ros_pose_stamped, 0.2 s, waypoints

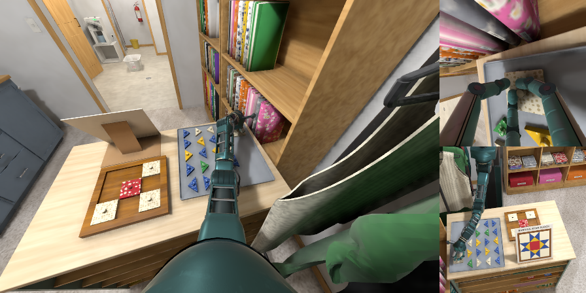R 792 -129 875, 50 -28 -82, -72 40 -57, 12, tips 0 -14 153, 12 7 152, -13 7 152. Base. Camera 110 -2 1421, 69 -1 -72, -2 -100 0
pose: {position: {x: 0.7917, y: -0.1294, z: 0.8745}, orientation: {x: -0.485, y: 0.821, z: -0.258, w: 0.152}}
gripper: {position: 0.0119}
thumb: {thumb_x: 0.0000, thumb_y: -0.0141, thumb_z: 0.1525}
index: {index_x: 0.0124, index_y: 0.0071, index_z: 0.1523}
middle: {middle_x: -0.0125, middle_y: 0.0072, middle_z: 0.1522}
base: {forward: 0.0000, left: 0.0000, turn_left: 0.000}

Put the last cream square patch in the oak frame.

pose: {position: {x: 0.7658, y: -0.1330, z: 0.8738}, orientation: {x: -0.473, y: 0.841, z: -0.228, w: 0.129}}
gripper: {position: 0.0124}
thumb: {thumb_x: 0.0000, thumb_y: -0.0139, thumb_z: 0.1521}
index: {index_x: 0.0126, index_y: 0.0076, index_z: 0.1524}
middle: {middle_x: -0.0128, middle_y: 0.0076, middle_z: 0.1524}
base: {forward: 0.0001, left: 0.0000, turn_left: 0.000}
